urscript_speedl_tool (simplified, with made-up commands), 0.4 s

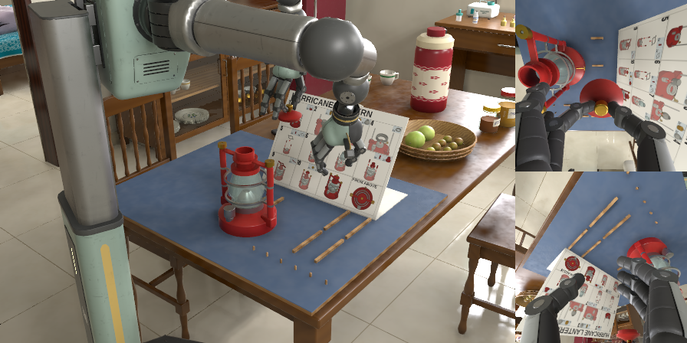R 174 599 1255, -6 93 37, -99 0 -15, 46, tips 0 -33 145, 23 31 147, 0 31 146, -23 31 147. L 73 542 1505, -4 100 1, 72 2 69, 14, tips 0 17 144, 23 -79 145, 0 -15 146, -23 -78 145. Base. Camera 863, -1 44 90, 100 3 0

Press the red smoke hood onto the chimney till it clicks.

right: speedl(in_tool([-0.006, -0.001, 0.002, 0.00, 0.00, 0.00]), a=5)
right: rq_move(161)
right: set_thumb([0.000, 0.000, 0.000])
right: set_index([0.000, 0.000, 0.000])
right: set_middle([0.000, 0.000, 0.000])
right: set_ring([0.000, 0.000, 0.000])
left: speedl(in_tool([0.005, 0.006, 0.002, 0.00, 0.00, 0.00]), a=5)
left: rq_move(254)
left: set_thumb([0.000, 0.000, 0.000])
left: set_index([0.000, 0.000, 0.000])
left: set_middle([0.000, 0.000, 0.000])
left: set_ring([0.000, 0.000, 0.000])
set_base([-0.036, -0.040, 0.089])
